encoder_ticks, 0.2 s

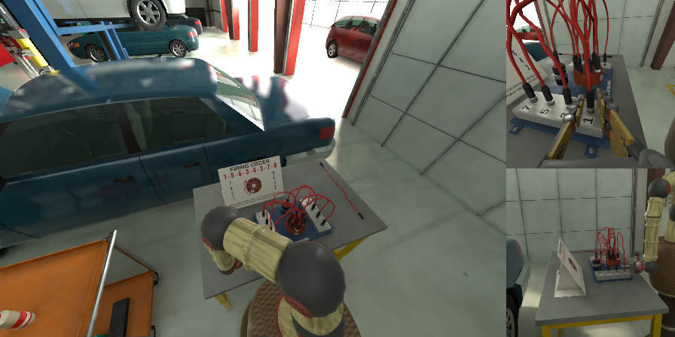R joints -37 19 78 83 -67 70 -1, 364 -48 86, 23 -91 -34, -97 -25 1, 26. Torso joints 384. Base. Camera 53 168 1010, 66 -23 -71, -32 -95 0
1624,2259,2932,2994,1287,2850,2039,26,384,0,0,2048

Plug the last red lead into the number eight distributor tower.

1596,2232,2902,3015,1358,2840,2001,26,385,0,0,2048
